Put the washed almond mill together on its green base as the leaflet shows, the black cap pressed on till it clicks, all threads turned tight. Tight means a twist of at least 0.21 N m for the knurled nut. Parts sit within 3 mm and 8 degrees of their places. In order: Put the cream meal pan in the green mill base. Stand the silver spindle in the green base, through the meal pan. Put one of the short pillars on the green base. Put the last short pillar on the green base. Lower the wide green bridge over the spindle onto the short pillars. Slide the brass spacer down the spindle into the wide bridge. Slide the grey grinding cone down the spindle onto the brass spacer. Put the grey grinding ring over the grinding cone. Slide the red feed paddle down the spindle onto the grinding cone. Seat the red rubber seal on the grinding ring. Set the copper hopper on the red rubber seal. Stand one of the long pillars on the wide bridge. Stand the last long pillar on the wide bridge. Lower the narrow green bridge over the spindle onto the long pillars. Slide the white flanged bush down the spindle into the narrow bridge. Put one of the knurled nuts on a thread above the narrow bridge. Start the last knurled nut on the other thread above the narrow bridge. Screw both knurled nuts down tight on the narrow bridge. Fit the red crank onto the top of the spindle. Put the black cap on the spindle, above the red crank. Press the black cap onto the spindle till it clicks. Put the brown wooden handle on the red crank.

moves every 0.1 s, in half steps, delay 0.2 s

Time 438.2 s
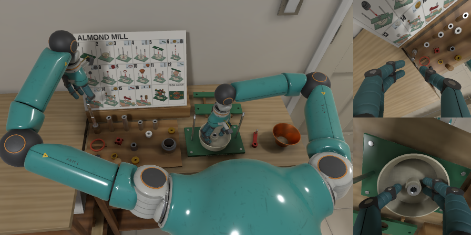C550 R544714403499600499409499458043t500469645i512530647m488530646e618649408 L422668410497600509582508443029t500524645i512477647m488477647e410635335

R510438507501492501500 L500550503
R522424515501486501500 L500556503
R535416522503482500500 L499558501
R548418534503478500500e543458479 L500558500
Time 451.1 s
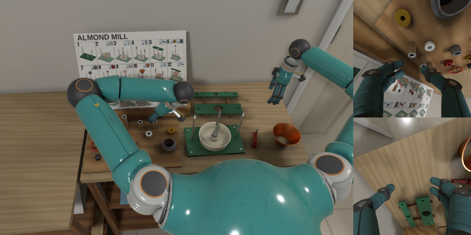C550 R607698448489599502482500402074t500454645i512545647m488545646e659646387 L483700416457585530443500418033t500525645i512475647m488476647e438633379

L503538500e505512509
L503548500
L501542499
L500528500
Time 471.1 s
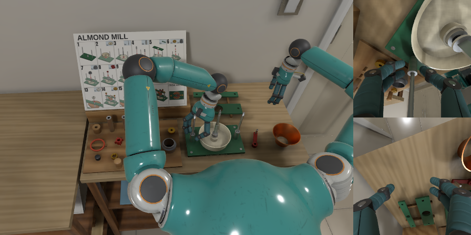C550 R607698448489599502482500402074t500454645i512545647m488545646e659647387 L521710401470592474571503429030t500524645i512477646m488477646e476622392

R444464495 L499436499
R417478493 L500426497
R398492491e449496539 L497424500500498500500e494462479
R393508491e442498541 L479432495499490501500
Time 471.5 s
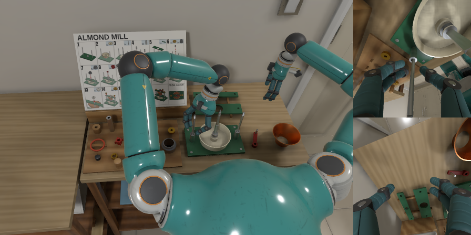C550 R598691447489599502482500402074t500454645i512545647m488545646e655645390 L521698400470592474571503429030t500524645i512477646m488477646e474617389

R391520490 L455444487500482503500
R393534491 L428458479500470503500
R403544493 L407470475500460503500
R422554493 L396480471498450504500e403490446
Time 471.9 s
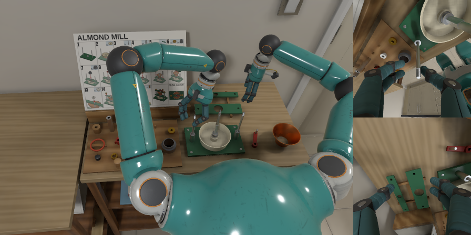C550 R575694445489599502482500402074t500454645i512545647m488545646e643645399 L515685399472592472577504436030t500524645i512477646m488477646e469610384

R446556496 L393488471497444506500e406496441
R473546498 L396496471498442507500e406508438
R492534500 L393502471497438506500e400528435
R499520499 L393510471496436507500e400544432
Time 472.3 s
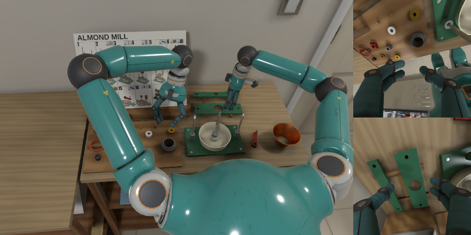C550 R560705444489599502482500402074t500454645i512545647m488545646e631651405 L493681392482591462595506470030t500524645i512477646m488477646e448608372

L392516470494436505500e409548426
L396522471496438504500e419550423
L399530471496442504500e429556421
L403542473496450504500
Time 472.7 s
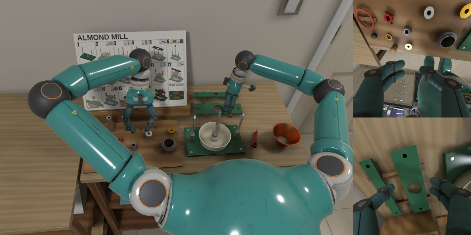C550 R560708443489599502482500402074t500454645i512545647m488545646e631654405 L470683386499589455598510517030t500524645i512477646m488477646e427616357

L412552476496456504500
L434560482497466503500
L459562489497476503500
L482548495499486501500
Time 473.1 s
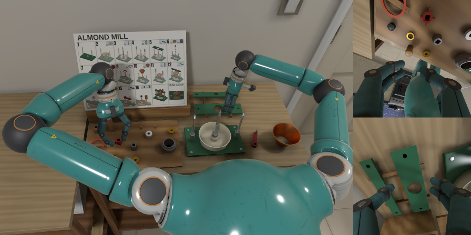C550 R560708443489599502482500402074t500454645i512545647m488545646e631654405 L450693380514588455585513552030t500524645i512477646m488477646e414627340

L493534498
L499518501
L500506500500500500500
hold
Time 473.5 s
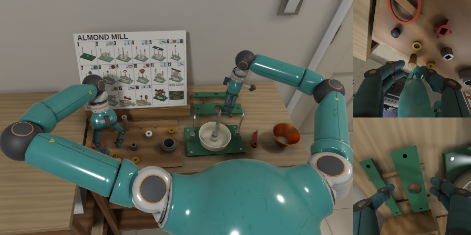C550 R560708443489599502482500402074t500454645i512545647m488545646e631654405 L447702379518587455580514559030t500524645i512477646m488477646e412631337

hold
R501510501500500503500 Lt500501500i500498500m500498500
R501522501
R501530501e500508500
R499532501 Lt500501500
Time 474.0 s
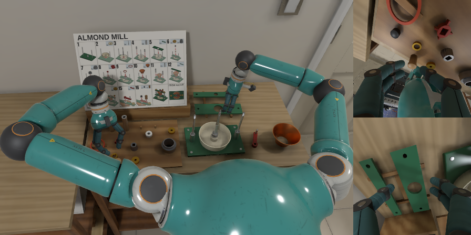C550 R560709444488599502482500402074t500454645i512545647m488545646e631654405 L446702379518587455580514559030t500524645i512477646m488477646e412631337

R499528501
R500526500
R500514500
hold
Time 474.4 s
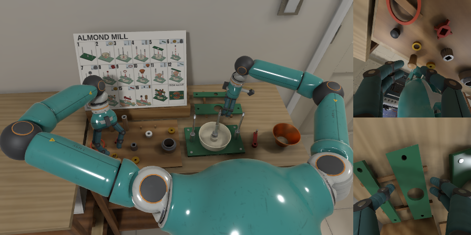C550 R560715444488599502482500402074t500454645i512545647m488545646e631656405 L447702379518587455580514559033t500525645i512475646m488475646e412631338

hold
Rt500505500i500496500m500496500
Ri500495500m500495500
Rt500505500m500495500
Rt500505500i500495500m500495500
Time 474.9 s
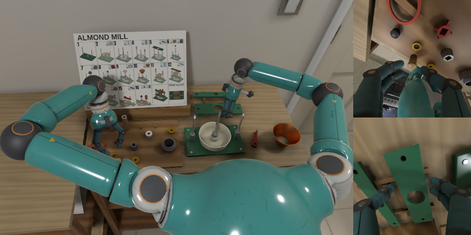C550 R560717444488599502482500402071t500456645i512544647m488544646e631657405 L447702379518587455580514559033t500526645i512475646m488475646e412631338

Rt500505500i500495500m500495500
Rt500505500i500495500m500495500
Rt500505500i500495500m500501500
Rt500499500i500495500m500501500
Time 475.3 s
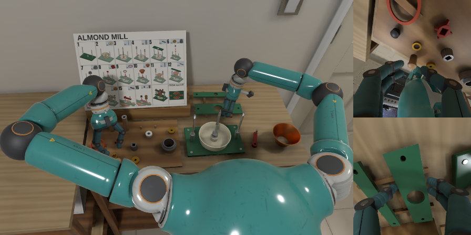C550 R560717444488599502482500402060t500462645i512538647m488539647e631657405 L447702379518587455580514559033t500526645i512475646m488475646e412631338

Rt500499500i500495500
Rt500505500i500497500m500496500
Rt500517497i500489498m500488499
Rt500528492i500482495m500480496
R500498500t500530490i500478494m500477495
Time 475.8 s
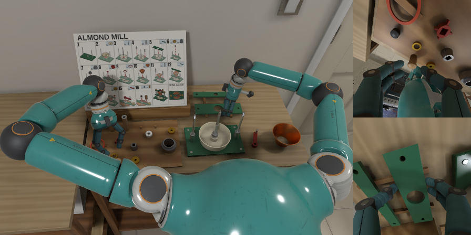C550 R560717444488599502482500402058t500462645i512534647m488540647e631657405 L447702379518587455580514559033t500526645i512475646m488475646e412631338

R500488500t500530491i500476494m500476495
R500474500t500529491
R500456497
R500438494
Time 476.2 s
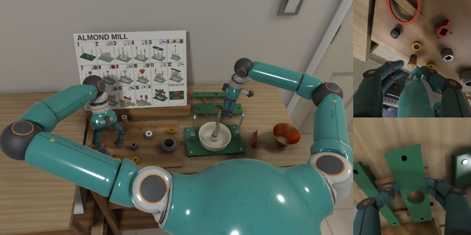C550 R560716444488599502482500402053t500466645i512534647m488538646e631657405 L447702379518587455580514559033t500526645i512475646m488475646e412631338

R498418489501498501500
R496406479500496503500e506450495
R494404467 L500500500
R491406459500498503500
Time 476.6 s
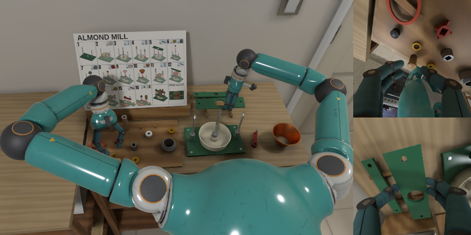C550 R560704443487599503482500402053t500466645i512534647m488538646e632651405 L447702379518587455580514559033t500526645i512475646m488475646e412631338

R489412450
R489416442500498503500
R488422435500496503500
R485430429500496503500e503460489
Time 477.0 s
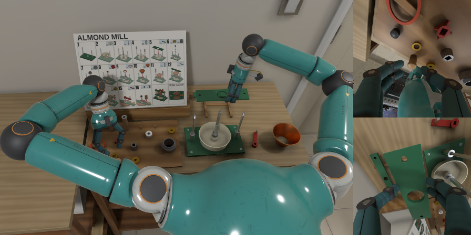C550 R558684434486599503484500401053t500466645i512534647m488538646e633641403 L447702379518587455580514559033t500526645i512475646m488475646e412631338

R484440422500498503500e500460489
R483452417500498503500e499466490
R484472422
R485496432499498501500
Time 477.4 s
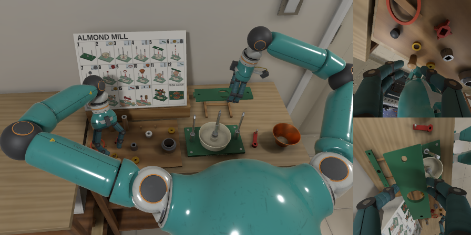C550 R555669419484599503486501401053t500466645i512534647m488538646e634633401 L447702379518587455580514559033t500526645i512475646m488475646e412631338

R489524456
R494540479
R499540493499500501500
R500530497
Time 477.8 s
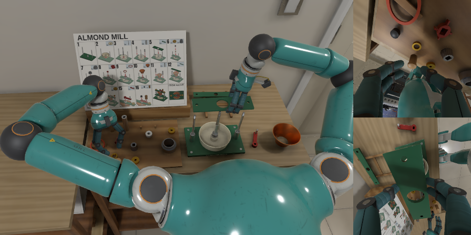C550 R552667404483598503487501401053t500466645i512534647m488538646e633631400 L447702379518587455580514559033t500526645i512475646m488475646e412631338

R500516500
hold
hold
hold
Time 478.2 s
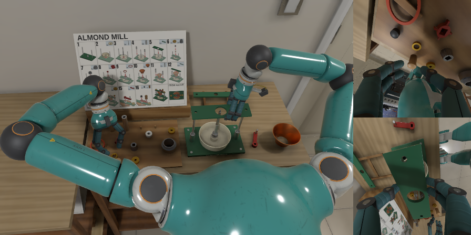C550 R551674403483598502487500401053t500466645i512534647m488538646e634634401 L447702379518587455580514559033t500526645i512475646m488475646e412631338

Lt500503501i500498501m500498501
Lt500514504i500486504m500486504
Lt500530505i500471504m500473504
Lt500543500i500458500m500459500
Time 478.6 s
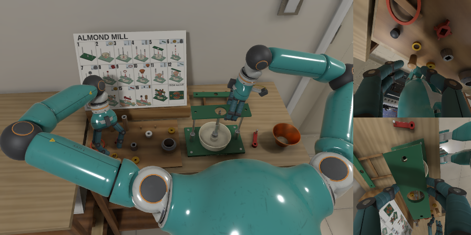C550 R551674403483598502487500401053t500466645i512534647m488538646e634634401 L447702379518587455580514559036t500527646i512474647m488474647e412631338

Lm500463496
Li500476496m500475496
Lt500511496
hold
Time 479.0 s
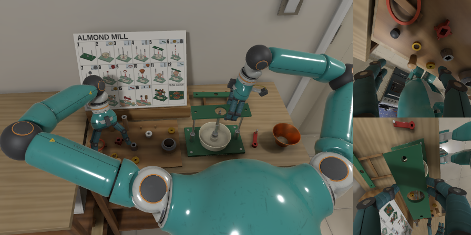C550 R551674403483598502488500401053t500466645i512534647m488538646e634634401 L447702379518587455580514559118t500568648i512434649m488433648e412631338

Li500498499
R500502500500498503500 Lt500492500i500508499m500509500
R499506499500496506500 Lt500487500i500512499m500512500
R497516500 Lt500487500m500511499
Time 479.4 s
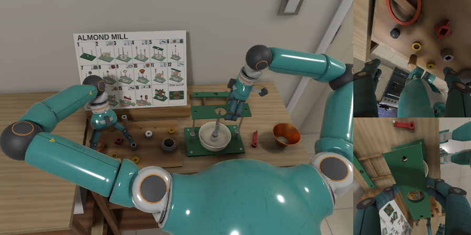C550 R551674403482598502488500401053t500466645i512534647m488538646e634634401 L447702379518587455580514559126t500575645i512426647m488426647e412631338

R499524501500498503500 Lt500491499i500511499m500510499
R500528500 Lt500493500i500512500m500511500
R500526500 Lt500494500i500513500m500512500
R500520500e501502499 Lt500494500i500513500m500512500
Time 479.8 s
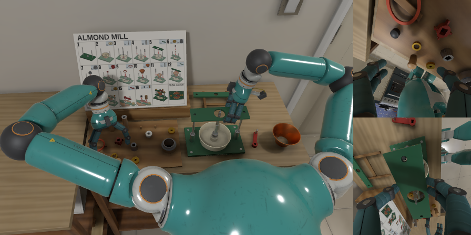C550 R551678403480598501490499401053t500466645i512534647m488538646e635637401 L447702379518587455580514559102t500560645i512441646m488441646e412631338

Lt500494500i500512495m500512497
Lt500493500i500513490m500512492
Lt500492500i500513485m500513486
Lt500491498i500511489m500512487
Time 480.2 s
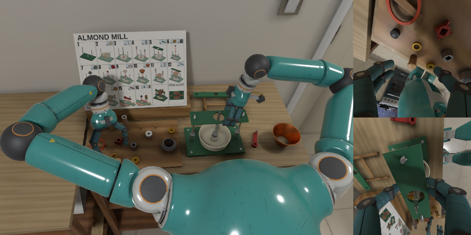C550 R551682403480598501490499401053t500466645i512534647m488538646e636638401 L447702379518587455580514559079t500553646i512458644m488456645e412631337

Lt500491494i500510493m500511491
Lt500491490i500503497m500509496
Lt500489487i500504499m500503499
Lt500489489i500503500m500503500
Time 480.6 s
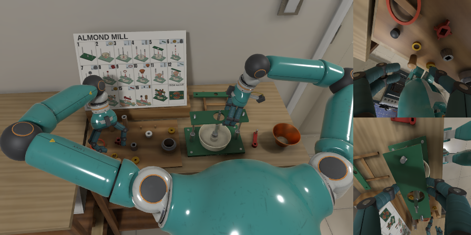C550 R551682403480598501490499401053t500466645i512534647m488538646e636638401 L447702379518587455580514559054t500542642i512472631m488471631e412631337

Lt500490493
Lt500493497
Lt500504504i500502500m500502500
Lt500498501i500506498m500505498
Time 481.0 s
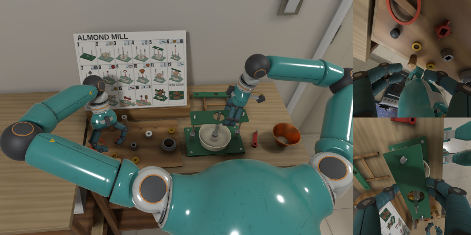C550 R551682403480598501490499401053t500466645i512534647m488538646e636638401 L447702379518587455580514559038t500529629i512475631m488475631e412631337

R500500500 Lt500497500i500501500m500501500
R500508500 Li500499500m500499500
R500520500
R500536500 Lt500499499
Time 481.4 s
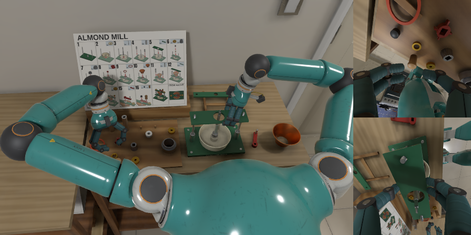C550 R551682403480598502490499401053t500466645i512534647m488538646e636638401 L447702379518587455580514559032t500527631i512478630m488478630e412631337

R500550500500500500500
R500558500
R500560500
R500556500
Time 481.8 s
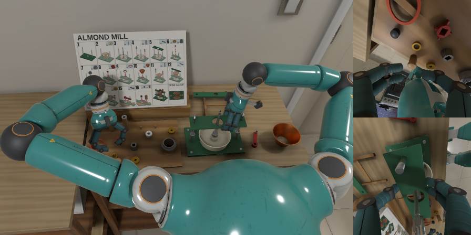C550 R551691403480598501490499401053t500466645i512534647m488538646e636642402 L447702379518587455580514559033t500525630i512476630m488476630e412631337

R501548499499500499500
R501536499
R500524500
R500512500
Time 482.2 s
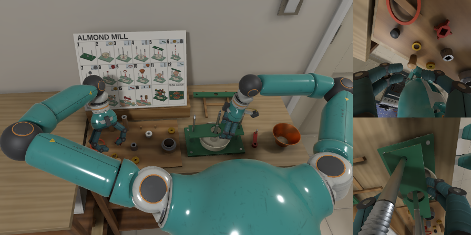C550 R551703403481598501490499401053t500466645i512534647m488538646e637649403 L447702379518587455580514559033t500525629i512476630m488476630e412631337

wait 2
R500500500t500522494i500482496m500482497
Rt500507499i500494499m500494499
Rt500499500i500501500m500501500
Rt500498500i500502500m500502500
Rt500497500i500503500m500503500
Rt500496500i500504500m500504500
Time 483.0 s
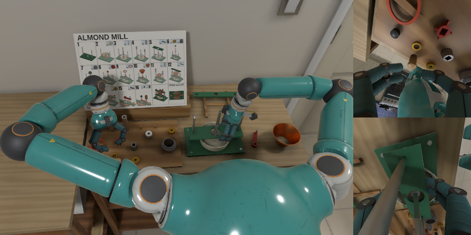C550 R551705403481598501490499401056t500464645i512535647m488540647e637651403 L447702379518587455580514559033t500525629i512476630m488476630e412631337

Rt500492500i500507500m500506500
Rt500494500m500503500
Rm500499500
Rm500498500
R500498500
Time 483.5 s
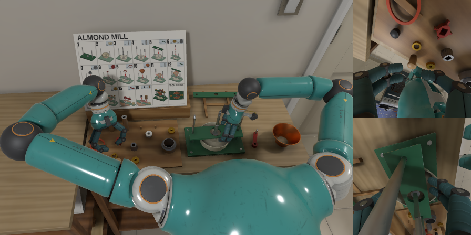C550 R551705403481598501490499401069t500457645i512541647m488545647e637651403 L447702379518587455580514559033t500525629i512476630m488476630e412631337

R500486500 L500502503
R501472501e500476497 L498510504
R510454502 L500530500
R524440499500502497500 L500548497
